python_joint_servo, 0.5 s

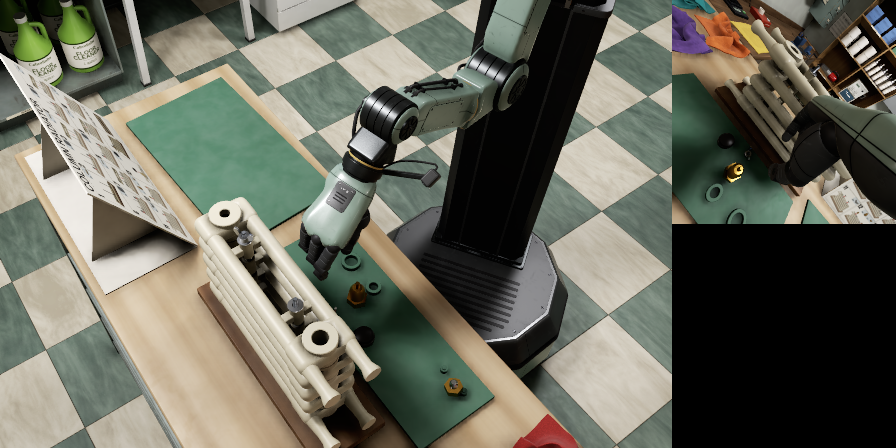R joints 20 10 109 -1 -80 -7, 605 -179 157, 1 -10 -99, 97 -25 3, 28, tips 19 23 149, 19 89 150, 8 52 90, -14 49 80. Torso joints 792. Base. Camera 1227 77 1126, -56 -23 -79, -38 93 0
arm.servo_j([0.343, 0.174, 1.900, -0.024, -1.391, -0.122])
arm.gripper.move(0.028)
arm.move_thumb(0.019, 0.023, 0.149)
arm.move_index(0.019, 0.089, 0.150)
arm.move_middle(0.008, 0.052, 0.090)
arm.move_ring(-0.014, 0.049, 0.080)
torso.move(0.792)
base.move(0.000, 0.000, 0.000)

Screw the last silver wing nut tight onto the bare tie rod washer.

arm.servo_j([0.399, 0.202, 1.659, 0.233, -1.227, -0.532])
arm.move_middle(0.008, 0.052, 0.089)
arm.move_ring(-0.014, 0.049, 0.079)
